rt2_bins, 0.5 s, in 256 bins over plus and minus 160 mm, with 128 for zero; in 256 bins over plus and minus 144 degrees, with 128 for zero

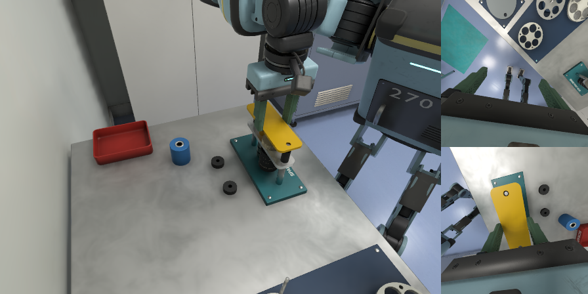R 437 -243 136, 1 0 -100, 86 -50 0, 51. L 483 130 216, 0 0 -100, 0 -100 0, 110. Base. Camera 837 -53 491, -55 -44 -71, -63 77 1

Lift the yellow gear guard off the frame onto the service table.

0 153 120 143 128 128 128 160 128 128 128 128 128 128 0 128 128 128
